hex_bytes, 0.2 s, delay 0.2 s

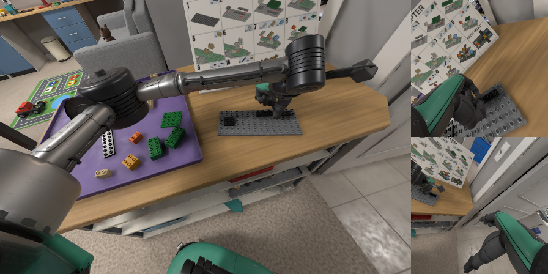R 369 69 32, 0 100 0, 35 0 93, 96, tips 15 -12 123, 21 106 124, 4 106 125, -13 107 122, -28 104 102. L 156 327 321, 0 100 1, -9 1 -100, 0, tips 18 -35 107, 19 -55 108, 7 -44 74, -10 -40 66, -22 -40 59. Base. Camera 347, -10 79 60, 99 13 0

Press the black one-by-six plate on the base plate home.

8008008008008008000008008008008008008008008008008008008008008008008017FE836800800800FFF8017E2807800800800800800800800800800800800800800800800
